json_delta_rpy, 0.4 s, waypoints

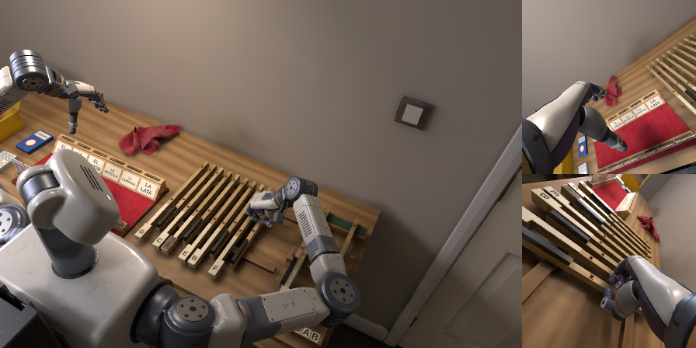R 559 -137 29, 0 2 -100, 0 100 2, 2, tips 17 34 106, 18 58 107, 6 44 71, -10 40 64, -21 39 58. L 420 343 330, 0 0 -100, -100 0 0, 96, tips 15 12 123, 21 -106 124, 4 -106 125, -13 -107 122, -28 -104 102. Base. Camera -186 -459 1031, 65 29 -70, 46 -89 6

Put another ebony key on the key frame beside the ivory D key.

{"right": {"position": {"x": 0.0, "y": 0.0, "z": 30.8}, "grip": 0.01, "thumb": {"thumb_x": 0.1, "thumb_y": 0.9, "thumb_z": -0.8}, "index": {"index_x": 0.2, "index_y": -1.3, "index_z": -0.8}, "middle": {"middle_x": 0.0, "middle_y": -0.1, "middle_z": -1.9}, "ring": {"ring_x": 0.0, "ring_y": 1.0, "ring_z": -2.0}, "little": {"little_x": 0.0, "little_y": 1.0, "little_z": -2.0}}, "base": {"forward": 0.0, "left": 0.6, "turn_left": 0.0}}
